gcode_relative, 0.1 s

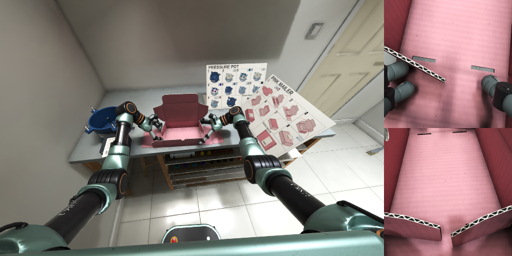R 627 -71 833, 1 84 -54, 100 0 1, 126, tips 0 -84 141, 12 76 144, -12 75 146. L 621 154 834, 8 -53 -85, -99 -14 -1, 70, tips 0 42 142, 12 -46 144, -12 -42 144. Base. Head -3 48. Camera 132 -3 1421, 67 -3 -75, -5 -100 0

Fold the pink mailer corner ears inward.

T2 G91 G1 X-2.5 Y-13.4 Z-0.7 A0.0 B0.0 C0.0 S66.7
T2 M100 (index) 0.0 1.8 0.7
